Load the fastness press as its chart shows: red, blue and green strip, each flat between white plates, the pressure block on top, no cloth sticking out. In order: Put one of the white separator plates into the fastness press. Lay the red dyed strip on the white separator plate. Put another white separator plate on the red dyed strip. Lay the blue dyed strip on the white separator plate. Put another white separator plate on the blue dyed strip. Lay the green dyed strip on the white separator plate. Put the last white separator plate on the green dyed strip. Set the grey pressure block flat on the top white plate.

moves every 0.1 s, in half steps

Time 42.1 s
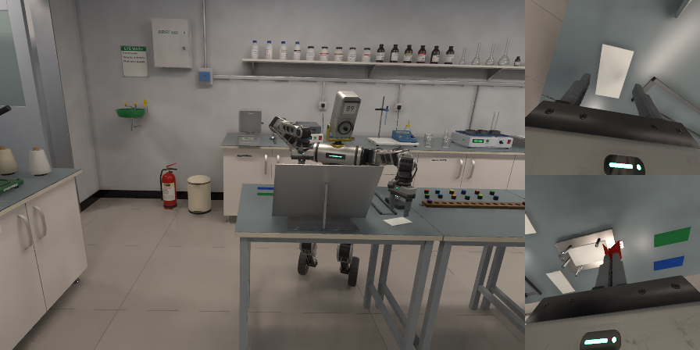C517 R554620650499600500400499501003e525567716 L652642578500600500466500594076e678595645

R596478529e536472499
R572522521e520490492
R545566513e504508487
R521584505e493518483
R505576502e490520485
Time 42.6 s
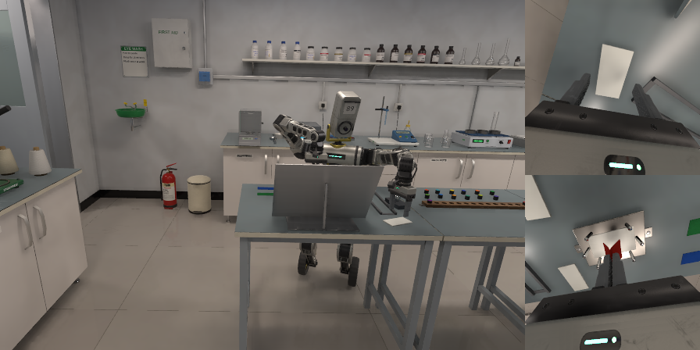C517 R571629655499600500400499501003e530565714 L652642577500600500466500594076e678594645

R500546500e492514493
Re497506499
hold
R498498501
R498502501500498500500 L500502500
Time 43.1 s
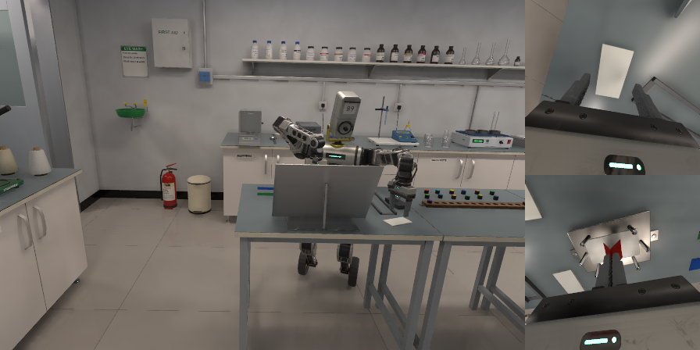C517 R571635656500600500400500501003e529567713 L652642578500600500466500594076e678595645

R500514500 L500516500
R500530500 L503530501
R500540500 L504540500500498500500
R500542500 L503542501
R500536500 L500534500
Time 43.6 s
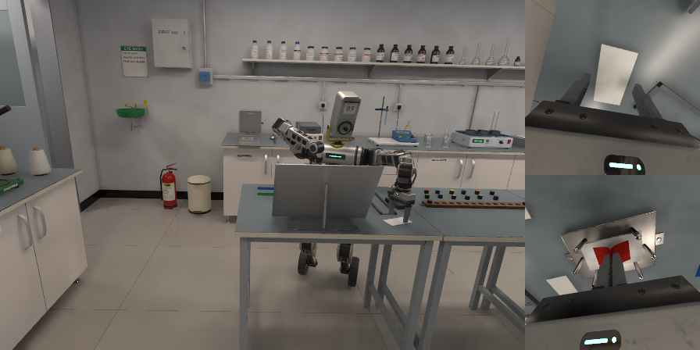C517 R571643656500600500400500501003e528570711 L653649578500600500465500594076e680598644

R500528500500500500511 L500524500500500500493
R500516500 L500514500
R500508500500500500508 L500504500500500500481
hold
R500502500500500500506
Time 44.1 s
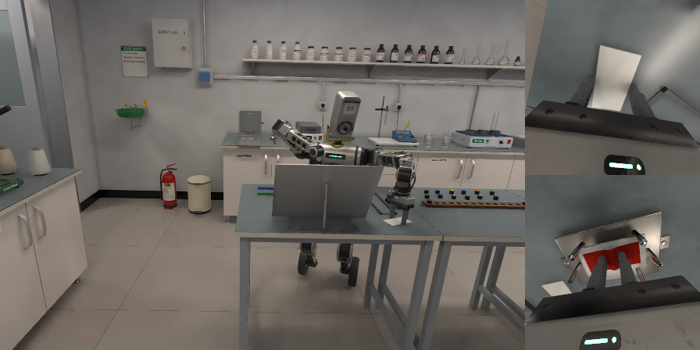C517 R571646656500600500400500501022e528571710 L653653578500600500465500594059e681599644

hold
R498504501
hold
R500496500 L500498500
R500472500 L500486500
R500446500 L500470500
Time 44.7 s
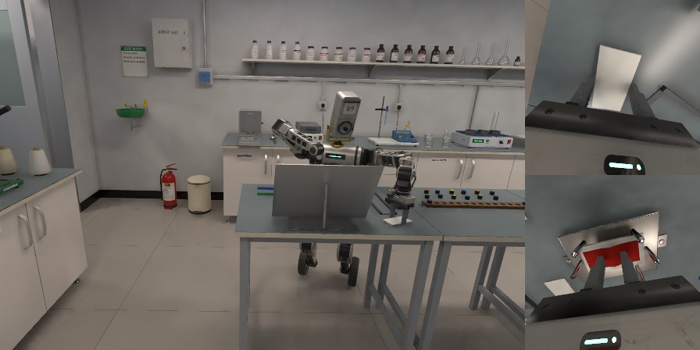C517 R571644655500600500400500501028e528570710 L653652578500600500465500594059e681599644

R500434500e507474519 L500464500
R500438500 L500468500
R500462500 L500482500
L500492500
hold
hold
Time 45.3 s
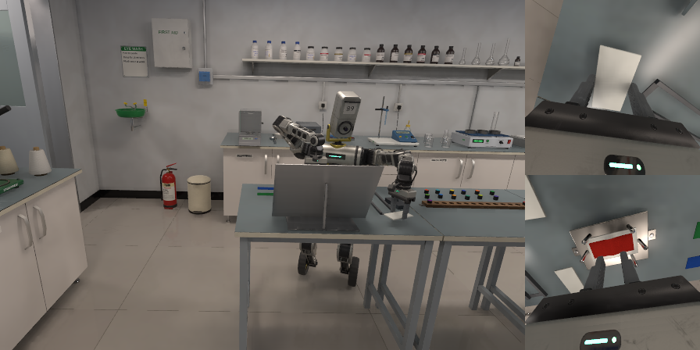C517 R571632656500600500400500501028e529566713 L653645578500600500465500594059e679596644

R477490512 L486482521e518478509
R451482523 L471466544e535464515
R428490535 L459464569500504500500e546464519
R417508539500500500505 L450478582501510502500e545474517
R410518540 L447488589503510501500e535480515
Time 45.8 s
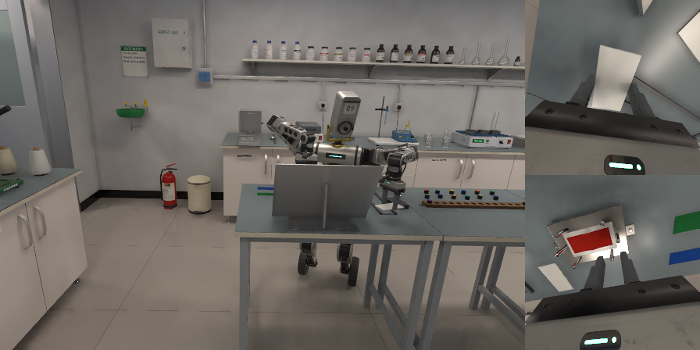C517 R557631662500600500400500501030e519567723 L644639591500600499468501595059e688589648

R410520543500500500506 L445490590503510501500e523482513
R410522543 L443490590500510500500e515482510
R411522542 L443490589500510500500e504484507
R411522542e448554556 L441490585503512501500e491484505
R410522540e450564555 L434490582503512501500e479482502
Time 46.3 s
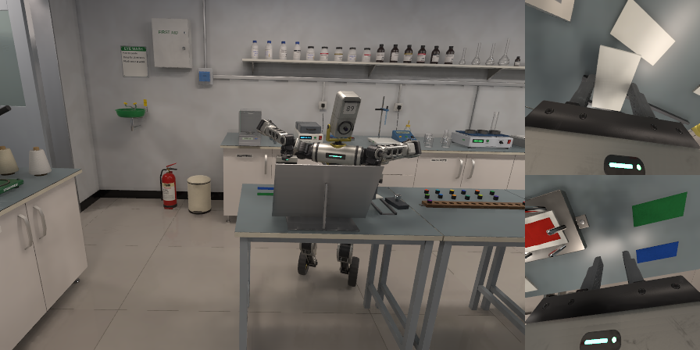C517 R532636673500600499400500500036e504577740 L629636614500600499478501597059e691584651

R409524541 L427488576502510499500e463480499
R413522541501500502503e471550556 L424488571500510500500e452480498
R422518536e475550547 L419488565501510502500e443482498
R436516529 L414486561501510502500e433482501
R464508517 L412486557500512500500e425484503
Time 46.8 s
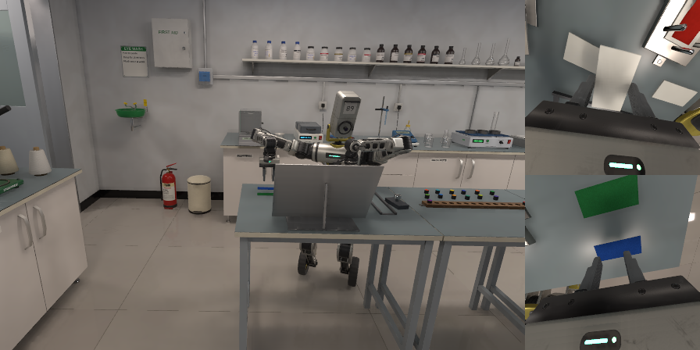C517 R510642683500600500400500500039e496591754 L607633633500600500487500599059e677579651

L414486556500512500500e422486507
R500498500500500500500 L414486556501510502500e421488509
L413488554501510502500e420490515
L412490555500510500500e415494519
L415494553500510500500e417498523
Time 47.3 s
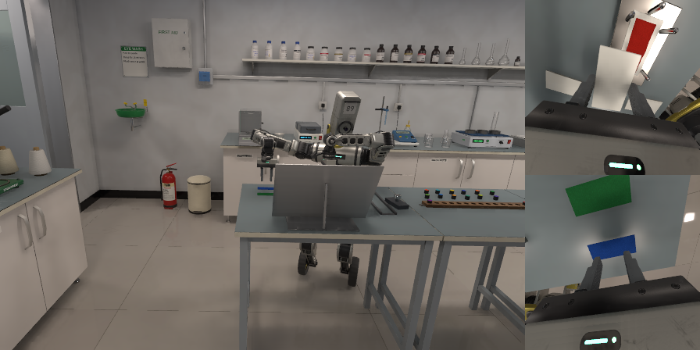C517 R509642684500600500400500501039e496591755 L583630648501600500497500600059e655576654

L429508546e431504520
L446522535501504502500e449510515
L471518518
L490506507
hold
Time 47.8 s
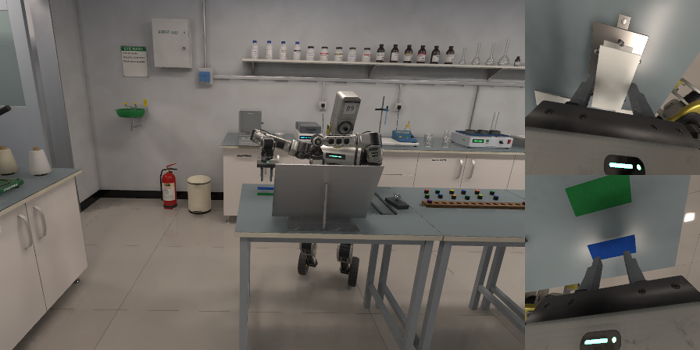C517 R509642684500600500400500501039e496591755 L571632656500600500501500600059e643577657

hold
R500516500 L499508498
R500532500 L499518498
R499542498 L497530499
R499540498 L500536500
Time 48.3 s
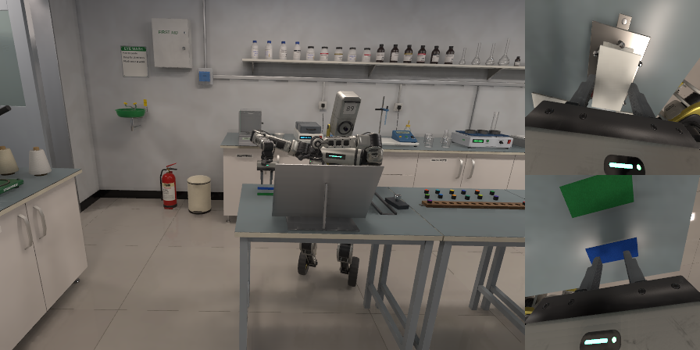C517 R509648684500600500400500501039e496593755 L571636656500600500501500600059e643579656

R500534500 L500540500
R501524502500500500494 L500540500
R500516500 L500532500
R500510500500500500485 L500522500
L499512498
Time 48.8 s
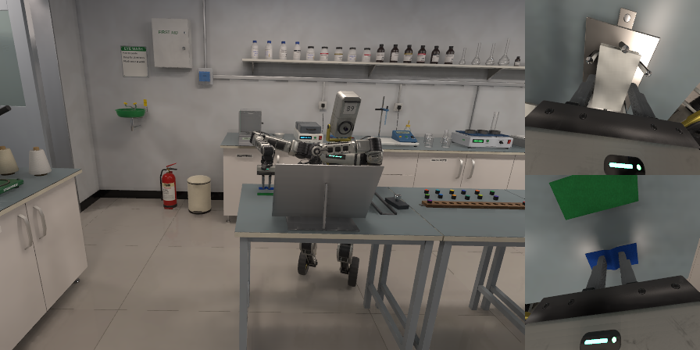C517 R509653684500600499400500500022e495595755 L571645656500600500501500600059e643583654

R498506501502500499490 L499508498500500500516
hold
R498508501500500500494
R500508500500500500494
R501506502 L500494500
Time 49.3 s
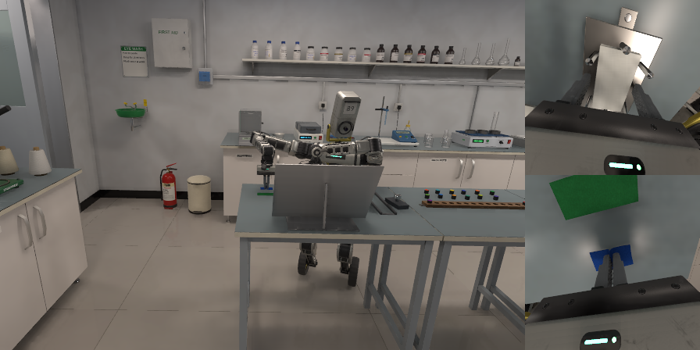C517 R509653683500600499400500500004e495595755 L571646656500600500501500600075e643584654

L504470495e505480506
R498508501 L511442487500498500500e514470509
R498504501 L527434470500486500500e529470503
R499496503 L545444452500472500500e546476496
R500466500502500499495 L559466440500452500500e554480492
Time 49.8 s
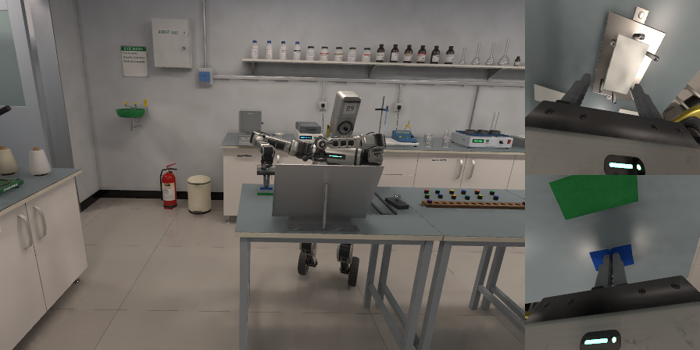C517 R509653684500600500400500500004e495595755 L577633649500600500490500600075e649577655

R502430499 L563486435500434500500
R507406496 L566496432500426500500
R517404493 L566500432499426498500
R545424479 L566502432499426498500e547494496
R575450466 L564506433500426500500e544496497
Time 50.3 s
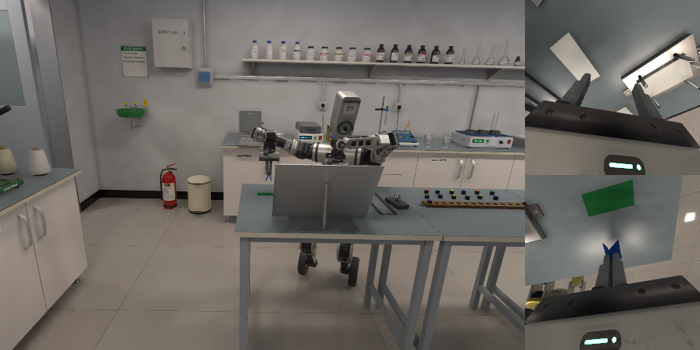C517 R514631682501600500400501500003e498587751 L595632632500600500431500572075e664576652

R592468456501500502500 L563516435500424500500e543502496
R596478454 L559528440500426500500e537508494
R598482454 L544542454500434500500e525512492
R597482456 L526552473500444500500e514514493
R598480455 L511536487500468500500
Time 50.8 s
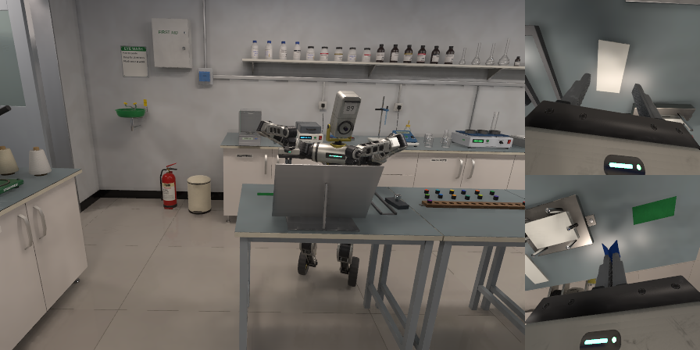C517 R540624670499600501400499500003e507575734 L608641618500600500401500516075e672578651

R598480455
R596480454 L500500500
R594486455e563474440
R587508459 L500500500500500500500
R573534466
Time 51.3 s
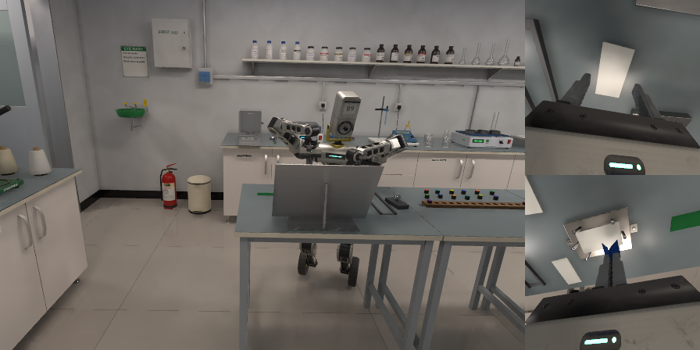C517 R566621658499600501400499500003e523569716 L609642618500600500401500511075e672578651

R542558480
R512566494
R500544500
R498516501
hold
